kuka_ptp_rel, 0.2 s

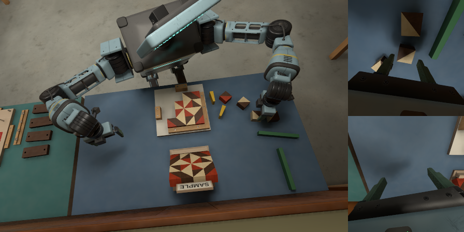R joints 142 67 -83 105 105 -112 41, 457 -381 171, -1 0 -100, 0 100 0, 110. L joints 142 55 -104 93 102 -90 -80, 550 346 71, 0 -2 -100, 90 -44 1, 61. Torso joints 313. Base. Camera 784 -107 937, -39 5 -92, 32 94 -9

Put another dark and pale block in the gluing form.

L: PTP_REL {A1 -0.48, A2 0.10, A3 -0.11, A4 0.32, A5 -0.55, A6 0.50, A7 0.19}
